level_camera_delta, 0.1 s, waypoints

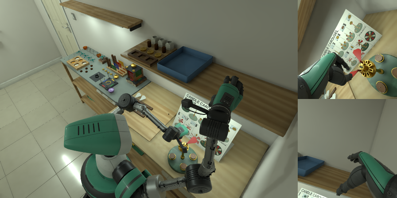R 227 456 480, 18 64 75, 58 -68 45, 96, tips 15 -12 123, 21 106 124, 4 106 125, -13 107 122, -28 104 102. L 108 913 586, -13 95 27, -82 5 -57, 4, tips 15 -33 124, 16 -61 126, 7 -44 73, -10 -41 62, -22 -40 56. Base. Camera 1133, -6 70 71, 100 9 0

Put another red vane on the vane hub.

R500500502500500501500i500500500m500500500r500500500 L439503587495469495499t500499500i500501500m500500501r499500503l500500502 B500500500
